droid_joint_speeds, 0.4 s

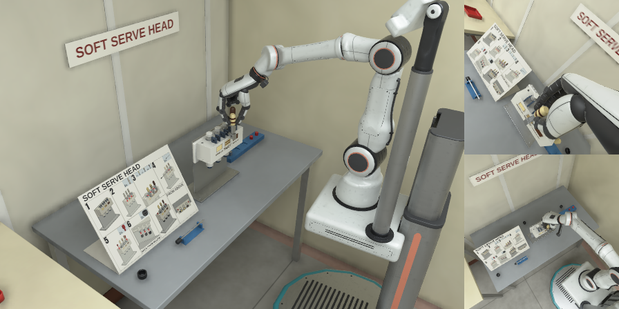R joints 8 -8 118 14 44 -54, 571 13 355, 2 0 -100, 95 32 2, 13, tips 21 48 176, 34 83 178, 8 83 177, -14 61 79, -31 59 72. Torso joints 528. Base. Camera -150 1302 1128, 41 -74 -53, -87 -50 1

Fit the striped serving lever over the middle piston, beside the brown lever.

[0.05, 0.02, 0.04, 0.26, -0.08, -0.31, 1.00, 0.000, 0.000, 0.000, 0.000, 0.000, 0.000, 0.000, 0.000, 0.000, 0.000, 0.000, 0.000, 0.000, 0.000, 0.000, 0.000, 0.000, 0.000, 0.000]
